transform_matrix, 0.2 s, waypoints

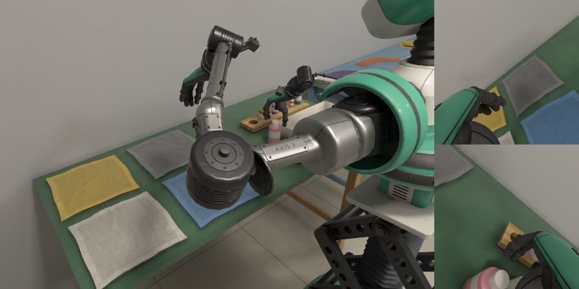R 521 -102 120, 0 0 -100, 100 -1 0, 74, tips 14 3 124, 24 91 125, 7 91 125, -10 40 66, -21 39 59. L 427 289 331, 0 0 -100, -100 0 0, 96, tips 15 12 123, 21 -106 124, 4 -106 125, -13 -107 122, -28 -104 102. Base. Camera -214 737 694, 68 -51 -53, -62 -79 -4
right matrix: 0.006 1.000 -0.003 0.521 1.000 -0.007 -0.001 -0.102 -0.001 -0.003 -1.000 0.120; gripper: 0.074; thumb: 0.014 0.003 0.124; index: 0.024 0.091 0.125; middle: 0.007 0.091 0.125; ring: -0.010 0.040 0.066; little: -0.021 0.039 0.059
left matrix: -0.001 -1.000 0.000 0.427 -1.000 0.001 0.004 0.289 -0.004 0.000 -1.000 0.331; gripper: 0.096; thumb: 0.015 0.012 0.123; index: 0.021 -0.106 0.124; middle: 0.004 -0.106 0.125; ring: -0.013 -0.107 0.122; little: -0.028 -0.104 0.102
base: 0.000 0.000 0.000

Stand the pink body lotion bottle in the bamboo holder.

right matrix: 0.006 1.000 -0.002 0.522 1.000 -0.006 0.001 -0.102 0.001 -0.002 -1.000 0.093; thumb: 0.015 0.002 0.124; ring: -0.010 0.040 0.065
left matrix: -0.001 -1.000 0.001 0.427 -1.000 0.001 0.005 0.289 -0.005 -0.001 -1.000 0.331
